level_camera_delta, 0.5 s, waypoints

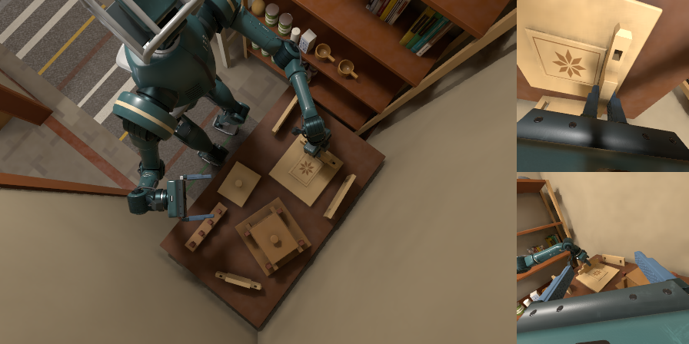R -149 830 32, 99 7 8, 9 -2 -100, 110. L 253 1073 220, 30 92 -24, 62 0 79, 15. Base. Camera 1152, 0 99 13, 100 0 0

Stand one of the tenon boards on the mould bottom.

R500500500 L500509500500499500485
